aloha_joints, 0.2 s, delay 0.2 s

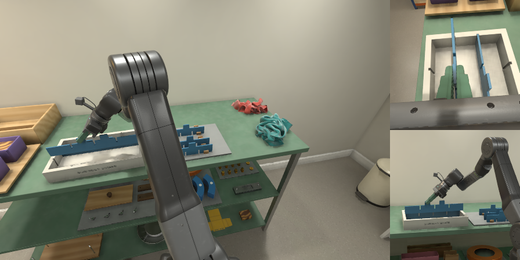R joints -32 43 77 -125 -60 -104, 477 495 139, -21 71 -67, 96 29 0, 4. Torso joints 416. Base. Camera -80 6 595, 82 4 -58, 5 -100 0
[-0.562, 0.751, 1.336, -2.173, -1.044, -1.823, 0.04, 0.416, 0.000, 0.000, 0.000]

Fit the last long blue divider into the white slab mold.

[-0.566, 0.773, 1.362, -2.149, -1.013, -1.868, 0.00, 0.416, 0.000, 0.000, 0.000]
